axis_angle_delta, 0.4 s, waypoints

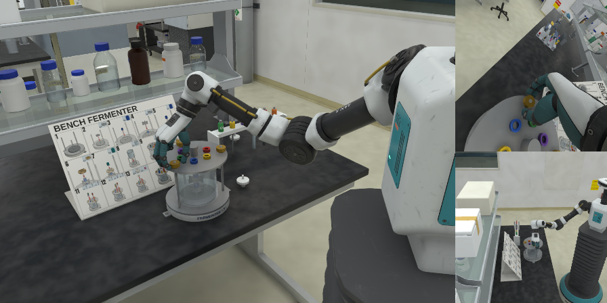R 556 -354 187, 0 0 -100, 71 71 0, 36, tips 15 22 124, 24 72 125, 6 72 125, -10 40 66, -21 39 60. Base. Camera 216 544 710, 18 -87 -46, -98 -19 -4

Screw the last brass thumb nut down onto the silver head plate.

position: 0.0 0.0 0.0; rotation: 0.21 -0.98 -0.01 0.1; gripper: 2.7; thumb: 0.0 0.4 0.1; index: 0.0 -0.4 0.1; middle: 0.0 -0.5 0.0; ring: 0.0 0.0 0.0; little: 0.0 0.0 0.0
base: 0.0 0.0 0.0
